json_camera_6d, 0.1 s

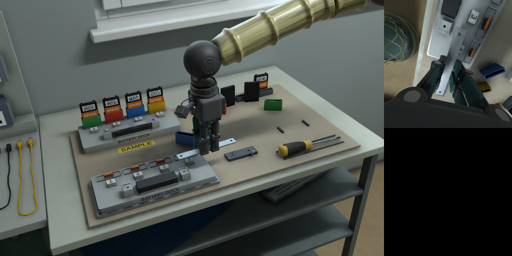R 38 40 999, 6 84 54, -39 -47 79, 19. Base. Camera 667, -5 -84 -54
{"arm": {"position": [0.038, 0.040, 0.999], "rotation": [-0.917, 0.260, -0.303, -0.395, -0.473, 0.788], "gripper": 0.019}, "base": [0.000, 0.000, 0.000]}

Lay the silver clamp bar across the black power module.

{"arm": {"position": [-0.017, 0.057, 0.966], "rotation": [-0.924, 0.244, -0.294, -0.379, -0.477, 0.793], "gripper": 0.000}, "base": [0.000, 0.000, 0.000]}
